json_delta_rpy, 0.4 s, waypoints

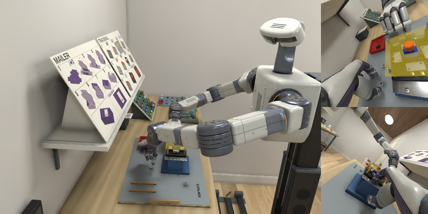R 470 -67 932, 0 59 -81, -1 81 59, 36, tips 15 21 125, 23 72 125, 7 73 126, -10 40 66, -21 39 60. L 581 66 913, 0 0 -100, -50 87 0, 30, tips 15 -24 124, 24 -69 125, 6 -69 125, -10 -40 66, -21 -39 60. Base. Camera 471 1118 1579, 6 -93 -36, -100 -8 2

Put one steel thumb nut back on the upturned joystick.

{"right": {"position": {"x": -0.4, "y": -1.4, "z": -11.4}, "rotation": {"roll": -1.4, "pitch": 0.5, "yaw": 0.1}, "grip": 0.22, "thumb": {"thumb_x": -0.2, "thumb_y": -0.4, "thumb_z": 0.0}, "middle": {"middle_x": -0.5, "middle_y": -15.3, "middle_z": -3.6}, "ring": {"ring_x": 0.0, "ring_y": 0.0, "ring_z": 0.1}, "little": {"little_x": 0.2, "little_y": 0.0, "little_z": 0.1}}, "left": {"position": {"x": 0.6, "y": 0.0, "z": -7.1}, "thumb": {"thumb_x": 0.0, "thumb_y": 0.3, "thumb_z": 0.1}, "index": {"index_x": 0.2, "index_y": -0.1, "index_z": -0.2}, "middle": {"middle_x": 0.0, "middle_y": -0.3, "middle_z": -0.2}, "ring": {"ring_x": 0.0, "ring_y": 0.0, "ring_z": 0.3}, "little": {"little_x": 0.3, "little_y": 0.1, "little_z": 0.3}}, "base": {"forward": 0.0, "left": -0.1, "turn_left": 0.0}}
